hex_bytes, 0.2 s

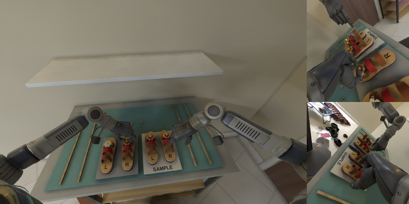R 119 530 277, 0 100 0, -99 0 -12, 43, tips 15 7 125, 15 87 125, 7 43 74, -10 40 66, -22 39 59. L -139 580 324, 0 100 0, -100 0 -8, 2, tips 18 -35 105, 19 -61 107, 6 -44 68, -10 -40 60, -21 -40 54. Base. Camera 669, 0 68 73, 100 0 0

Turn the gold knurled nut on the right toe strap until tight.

8008008008008008008E28008008008008008008008008008008008008008008008017F27FE7F47F9D49FFF8008008008008008008077FF7ED8008008007FE7F77F2800800800
